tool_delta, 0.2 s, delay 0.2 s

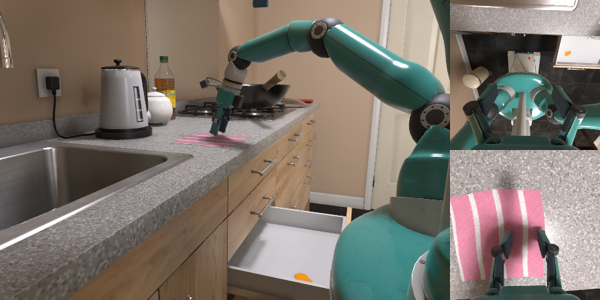R -20 166 1106, -28 95 13, 42 0 91, 48. L 40 -112 563, 0 100 0, 36 0 93, 96. Camera 1103, 0 21 98, 100 0 0

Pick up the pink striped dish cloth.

R500500513500500501500 L500500500
